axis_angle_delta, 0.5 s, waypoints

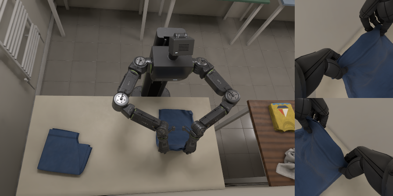R 600 -64 141, -2 5 -100, 99 17 -1, 3, tips 13 32 103, 19 47 106, 5 47 106, -11 40 102, -23 41 92. L 605 77 142, -2 -5 -100, -97 23 1, 2, tips 14 -39 101, 17 -55 106, 3 -52 105, -11 -47 102, -24 -49 92. Base. Camera 806 -352 1445, -40 14 -91, 7 99 12

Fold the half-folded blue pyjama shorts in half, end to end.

right position: -1.8 0.0 1.7; rotation: 0.39 -0.69 0.61 0.8; gripper: 0.0; thumb: 0.4 2.8 -1.4; index: -0.3 -2.0 -0.9; middle: -0.1 -1.1 -0.5; ring: 0.0 -0.1 0.0; little: 0.0 0.0 0.0
left position: -1.8 -0.1 1.6; rotation: -0.34 -0.94 0.00 0.5; gripper: 0.0; thumb: 0.2 -2.0 -1.2; index: -0.1 2.0 -0.7; middle: 0.1 0.9 -0.3; ring: 0.0 0.0 0.0
base: 0.0 0.0 0.0
